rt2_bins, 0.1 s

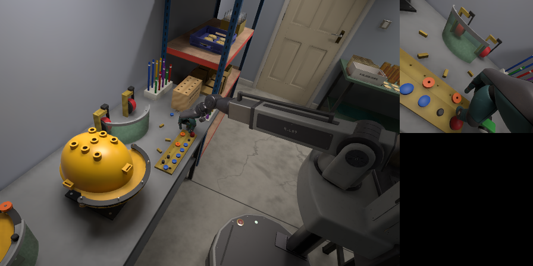R 672 -153 51, -3 0 -100, 100 2 -3, 18, tips 15 22 122, 15 73 123, 6 37 87, -9 31 78, -18 32 70. Base. Camera 395 671 782, 18 -74 -65, -91 -38 18

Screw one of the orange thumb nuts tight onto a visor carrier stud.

0 128 128 128 128 128 128 207 128 128 128 128 128 128 128 128 128 128 128 128 128 128 128 128 128 128
